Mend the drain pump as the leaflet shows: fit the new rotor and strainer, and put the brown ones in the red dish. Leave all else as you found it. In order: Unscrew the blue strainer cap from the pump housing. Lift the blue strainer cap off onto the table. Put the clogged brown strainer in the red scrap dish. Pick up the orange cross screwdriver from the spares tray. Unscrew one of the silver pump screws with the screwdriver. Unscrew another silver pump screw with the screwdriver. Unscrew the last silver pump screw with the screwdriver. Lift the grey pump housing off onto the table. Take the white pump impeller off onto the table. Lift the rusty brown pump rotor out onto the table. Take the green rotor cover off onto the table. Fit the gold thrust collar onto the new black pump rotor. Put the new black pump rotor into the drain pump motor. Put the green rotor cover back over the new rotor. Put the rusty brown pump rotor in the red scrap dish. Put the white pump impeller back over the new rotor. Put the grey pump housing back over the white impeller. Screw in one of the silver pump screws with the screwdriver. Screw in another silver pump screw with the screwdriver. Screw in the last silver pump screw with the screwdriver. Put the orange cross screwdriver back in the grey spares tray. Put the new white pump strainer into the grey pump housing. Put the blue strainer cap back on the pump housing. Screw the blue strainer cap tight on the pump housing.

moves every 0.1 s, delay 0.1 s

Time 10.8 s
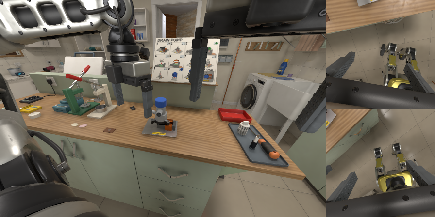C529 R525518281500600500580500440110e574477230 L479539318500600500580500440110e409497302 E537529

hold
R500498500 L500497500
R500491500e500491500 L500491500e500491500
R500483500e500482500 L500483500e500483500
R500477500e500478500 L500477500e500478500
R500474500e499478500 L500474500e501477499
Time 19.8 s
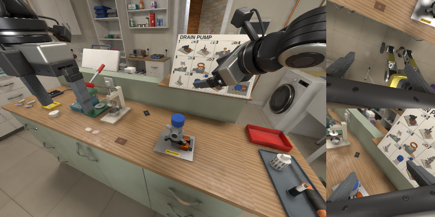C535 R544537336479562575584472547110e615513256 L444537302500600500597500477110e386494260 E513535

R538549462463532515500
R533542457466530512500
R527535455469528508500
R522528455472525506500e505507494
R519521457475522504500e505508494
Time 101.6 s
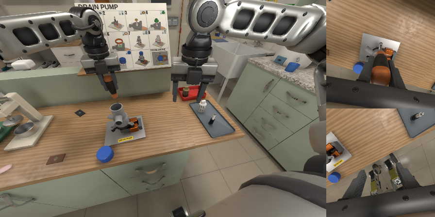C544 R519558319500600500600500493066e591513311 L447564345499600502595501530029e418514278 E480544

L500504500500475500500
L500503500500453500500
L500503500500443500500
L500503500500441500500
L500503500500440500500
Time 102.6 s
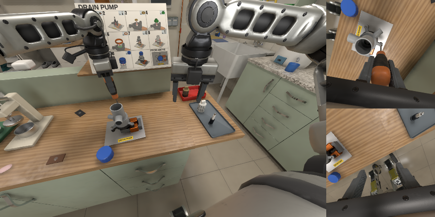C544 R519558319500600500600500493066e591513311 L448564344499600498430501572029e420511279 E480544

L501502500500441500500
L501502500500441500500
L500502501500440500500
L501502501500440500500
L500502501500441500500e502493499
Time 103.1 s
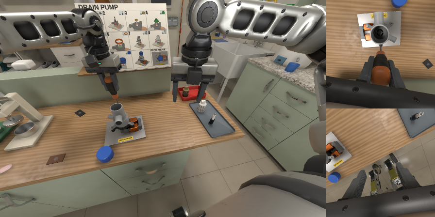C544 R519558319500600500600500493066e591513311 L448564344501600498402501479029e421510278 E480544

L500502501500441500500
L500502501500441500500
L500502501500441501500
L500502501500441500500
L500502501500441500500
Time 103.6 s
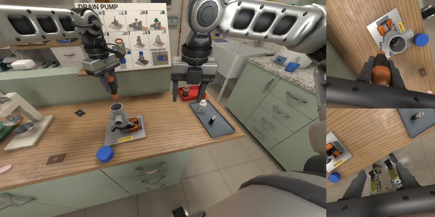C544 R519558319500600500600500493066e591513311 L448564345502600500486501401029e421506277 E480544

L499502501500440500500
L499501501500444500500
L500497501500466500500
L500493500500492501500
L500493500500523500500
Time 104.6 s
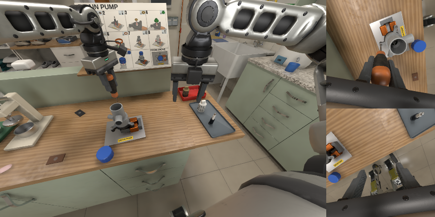C544 R519558319500600500600500493066e591513311 L448563345502600499450500413029e422506277 E480544

L500500500500559500500
L500500500500559500500
L500500499500559500500
L500499499500559500500
L499500499500559500500
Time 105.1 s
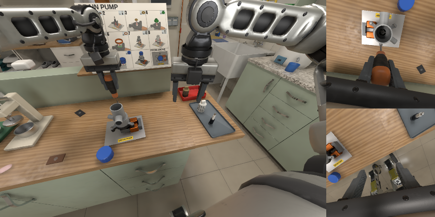C544 R519558319500600500600500493066e591513311 L448563344500600498402500518029e421509278 E480544

L499500500500559500500
L500500500500559500500
L500500500500559500500
L499500500500559500500
L499500500499559500500e500501500
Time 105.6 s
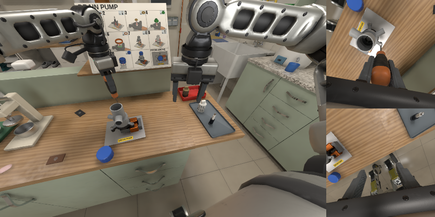C544 R519558319500600500600500493066e591513311 L447563344498600499473500596029e420512279 E480544

L499500500499559500500
L500499501500559500500
L500499501500559500500
L500500500500559500500
L500500500500559500500
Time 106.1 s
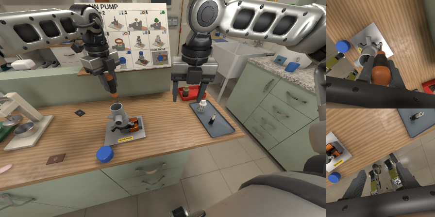C544 R519558319500600500600500493066e591513311 L447563345498600501567501574029e419513278 E480544

L500500501500555500500
L500504500499534500500
L500507500500508500500
L500505500500477500500
L500502500500453500500
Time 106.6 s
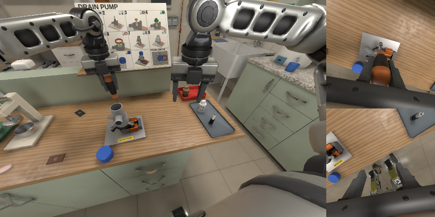C544 R519558319500600500600500493066e591513311 L447564345499600501585500553029e418515279 E480544

L500502500500443500500e503494500
L500502499500440500500
L500502499500439500500
L500502500500440500500
L501502500500440500500
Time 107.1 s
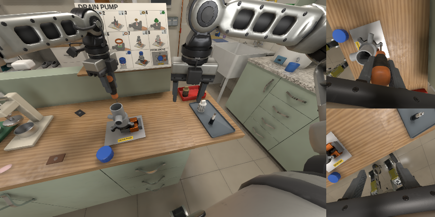C544 R519558319500600500600500493066e591513311 L447564344499600499502501600029e419512279 E480544

L501502500500440500500
L501502500500440500500
L501502500500440500500
L501502500500440500500
L501502501500440500500e502494499
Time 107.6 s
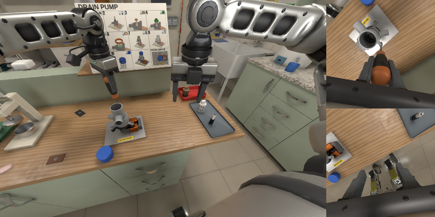C544 R519558319500600500600500493066e591513311 L448564344500600498406501535029e420511279 E480544

L501502501500440500500
L501502501500440500500
L500502501500440500500
L500502501500440500500
L500502501500439500500
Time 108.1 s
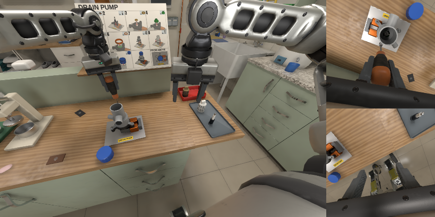C544 R519558319500600500600500493066e591513311 L448564345502600499420501440029e421508278 E480544

L500502501500440500500
L500502501500440500500
L500502501500440500500e504491498
L500502501500440500500
L500502501500444501500
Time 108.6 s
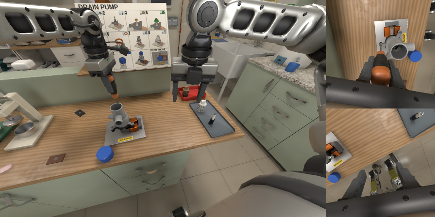C544 R519558319500600500600500493066e591513311 L448564345501600501530501405029e422504277 E480544

L499502501500465500500
L499502501500487500500
hold
hold
L500497500
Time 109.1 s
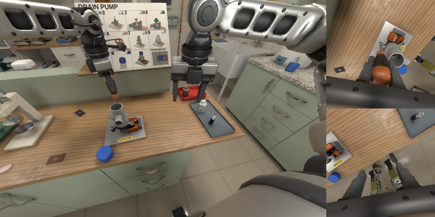C544 R519558319500600500600500493066e591513311 L448564345501600501549500413029e423503277 E480544

L500493500500504500500
L500493500500524500500
L500498500500547500500
L500501500500557500500
L500502500500558500500
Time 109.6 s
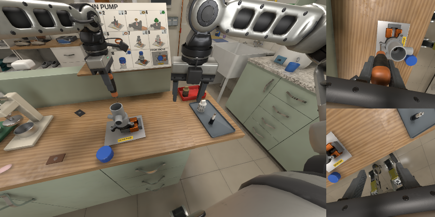C544 R519558319500600500600500493066e591513311 L448562345502600500492500400029e422505277 E480544

L501501499500559500500
L500500499500559500500
L500500499500559500500
L500500499500559500500
L500500500500559500500
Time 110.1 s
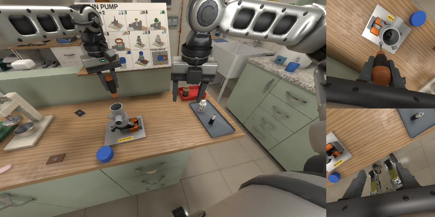C544 R519558319500600500600500493066e591513311 L448563344501600499407500463029e421508278 E480544

L500500500500559500500
L500500499500559500500e499501500
L499500499500559500500
L499500500500559500500
L500500500500559500500
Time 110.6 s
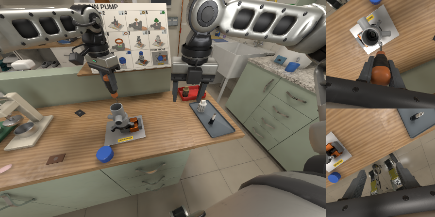C544 R519558319500600500600500493066e591513311 L448563344499600499434500575029e421511278 E480544

L500500500499559500500
L499500500499559500500
L500499500500559500500
L499500500500559500500
L499500501500559500500
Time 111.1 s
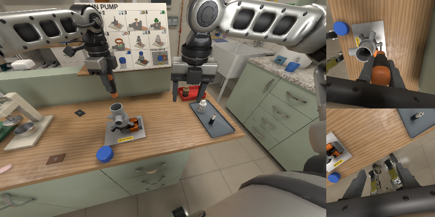C544 R519558319500600500600500493066e591513311 L447563344498600500528501596029e419513279 E480544

L500500501500559500500
L500500501500559500500
L500500500499555500500e500500500
L500504500499534500500
L501507500500508500500
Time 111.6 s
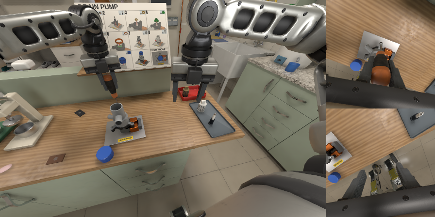C544 R519558319500600500600500493066e591513311 L447563345499600501595501532029e418514278 E480544

L500505500500477500500
L499503500500453500500
L500503500500443500500
L500502499500441501500
L500502499500440500500
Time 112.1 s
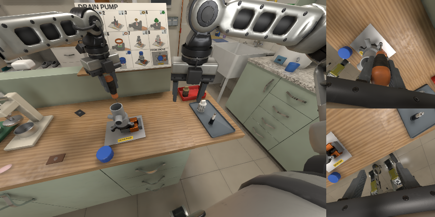C544 R519558319500600500600500493066e591513311 L447564344498600500545501589029e419513279 E480544

L500502500500440500500
L500502500500440500500
L501502500500440500500e502495499
L501502500500440500500
L501502500500440500500
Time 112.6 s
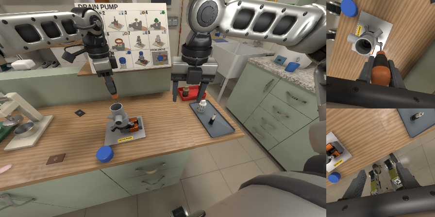C544 R519558319500600500600500493066e591513311 L448564344499600498439501579029e420511279 E480544

L501502500500440500500
L501502501500440500500
L501502501500440500500
L500502501500440500500
L500502501500440500500
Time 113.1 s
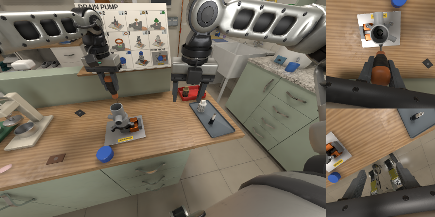C544 R519558319500600500600500493066e591513311 L448564344501600498402501480029e421510278 E480544

L500502501500440500500e501493498
L500502501500440500500
L500502501500440501500
L500502501500440501500
L500502501500440500500
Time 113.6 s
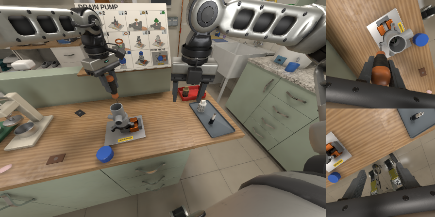C544 R519558319500600500600500493066e591513311 L448564345502600500487500401029e421506277 E480544

L499502501500440500500
L499501501500444500500
L499497501500465500500
L500493500500492500500
L500493500500523501500
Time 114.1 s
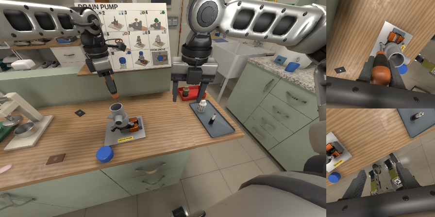C544 R519558319500600500600500493066e591513311 L448563345502600501547500412029e422504277 E480544

L501497500500547500500
L501501499500557500500
L500502500500559500500e499504500
L500501499500559500500
L501500499500559500500
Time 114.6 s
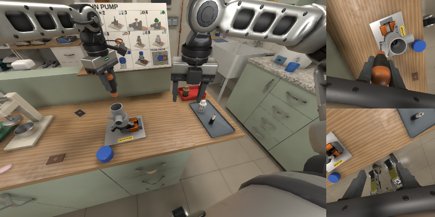C544 R519558319500600500600500493066e591513311 L448563345502600499450500413029e422506277 E480544

L500500500500559500500
L499500500500559500500
L500500499500559500500
L500500499500559500500
L499500499500559500500
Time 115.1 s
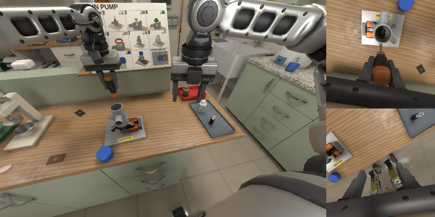C544 R519558319500600500600500493066e591513311 L448563344500600498400500507029e421510278 E480544

L499500500500559500500
L500500500500559500500
L500500500500559500500
L499500500500559500500
L499500500499559500500
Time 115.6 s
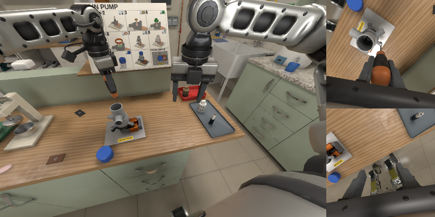C544 R519558319500600500600500493066e591513311 L447563344498600499463500593029e420512279 E480544

L500500500499559500500e500500500
L500500500500559500500
L499499501500559500500
L499500501500559500500
L500500501500559500500
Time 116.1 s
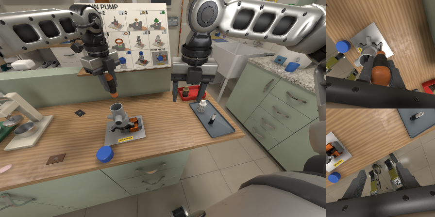C544 R519558319500600500600500493066e591513311 L447563345498600501567501574029e419513278 E480544

L500500500500555500500
L500504500499534500500
L500507500500512500500
L501506500
L500504500
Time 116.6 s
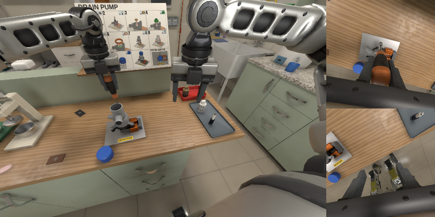C544 R519558319500600500600500493066e591513311 L447564345499600502595500530029e418515279 E480544

hold
hold
L500504500499475500500
L500503500499450500500
L500502499500441501500
L500502499500440500500
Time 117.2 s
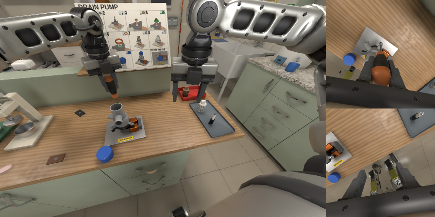C544 R519558319500600500600500493066e591513311 L447564344498600501554501584029e419514279 E480544

L500502499500440500500e503495500
L500502500500440500500
L501502500500440500500
L501502500500440500500
L501502500500440500500
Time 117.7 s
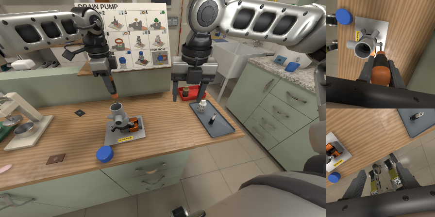C544 R519558319500600500600500493066e591513311 L448564344499600499448501586029e420512279 E480544

L501502500500440500500
L501502500500440500500
L501502501500440500500
L501502501500440500500e502494499
L501502501500440500500
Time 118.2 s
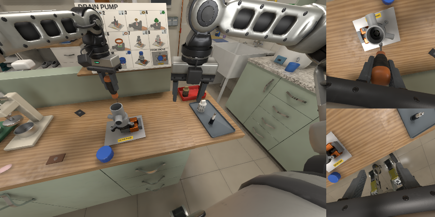C544 R519558319500600500600500493066e591513311 L448564344501600498400501502029e421510279 E480544

L500502501500440500500
L500502501500440500500
L500502501500440500500
L500502501500440500500
L500502501500440500500
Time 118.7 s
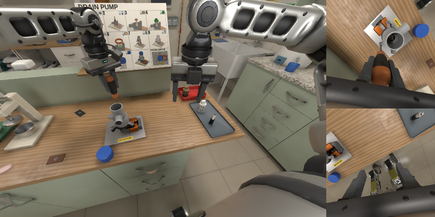C544 R519558319500600500600500493066e591513311 L448564345502600500455500411029e421508278 E480544

L499502501500441500500
L499502501500441501500e504491498
L499501501500444501500
L500497501500465501500
L499493500500491500500
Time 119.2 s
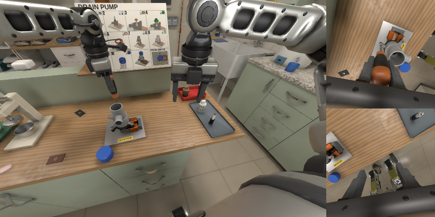C544 R519558319500600500600500493066e591513311 L448564345501600501547500412029e422504277 E480544

L500493500500523500500
L500497500500547500500
L501501500500557500500
L500502500500559500500
L500501499500559500500
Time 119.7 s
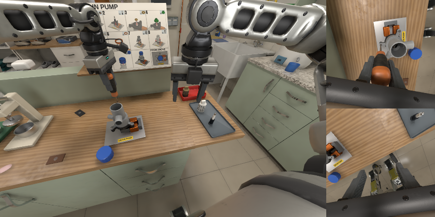C544 R519558319500600500600500493066e591513311 L448562345502600500470500405029e422506277 E480544

L500500499500558500500
L500500499500559500500
L500500500500559500500
L500500499500559500500
L500500499500559500500
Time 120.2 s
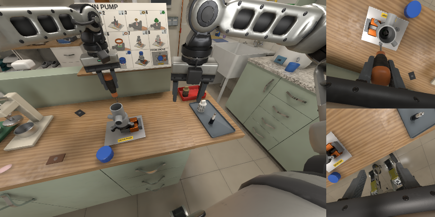C544 R519558319500600500600500493066e591513311 L448562344500600498400500496029e421510278 E480544

L500500500500559500500e500501500
L500500500500559500500
L500500500500559500500
L499500499499559500500
L499500500499559500500
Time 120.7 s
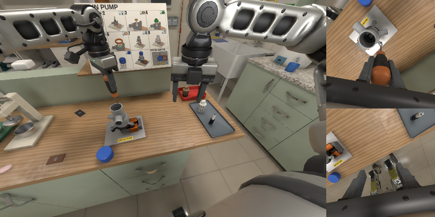C544 R519558319500600500600500493066e591513311 L448563344498600498453501588029e420511279 E480544

L500500500500559499500
L499500500500559500500
L499500501500559500500
L500500501500559500500
L500499501500559500500
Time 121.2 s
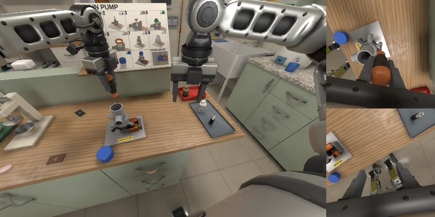C544 R519558319500600500600500493066e591513311 L447563345498600500549501587029e419514279 E480544

L499499500500559500500
L500500500500555500500
L500505500500534500500
L501507500500508500500
L500505500500477500500e502497501
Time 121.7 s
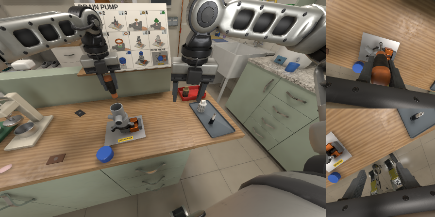C544 R519558319500600500600500493066e591513311 L447564345499600502593500537029e417515279 E480544

L500503500499453500500
L500502500499443500500
L500502499500440501500
L500502499500440500500
L500502499500440500500
